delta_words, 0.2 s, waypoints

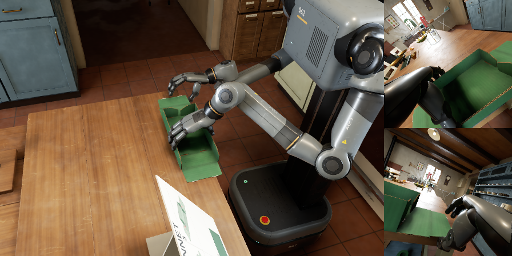R -27 785 985, -56 76 -33, -82 -57 7, 60, tips 16 9 123, 27 85 125, 6 85 124, -16 85 121. L 21 759 736, -1 100 9, 97 -1 24, 96, tips 18 24 116, 30 -118 115, 6 -116 119, -19 -116 116. Base. Camera 799, 2 70 72, 100 -3 0

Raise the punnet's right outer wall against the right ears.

R up 35 near 5 tipright 1 open 1t500501500i500500500m500500500r500500500 L down 3 ccw 1 tipright 1t499492503i502506503m500505501r499505502 B500500500
